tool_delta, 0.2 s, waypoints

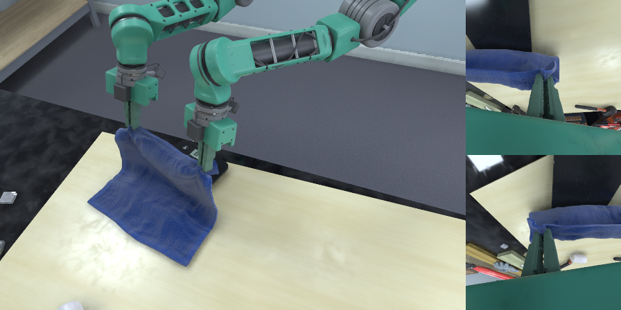R -288 657 689, -19 95 -24, 89 7 -44, 5. L -106 656 547, -19 95 -25, 65 -7 -75, 4. Base. Camera 993, -5 74 67, 100 7 0

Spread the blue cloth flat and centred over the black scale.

R598521546495522500502 L598480547503513500496 B500500500
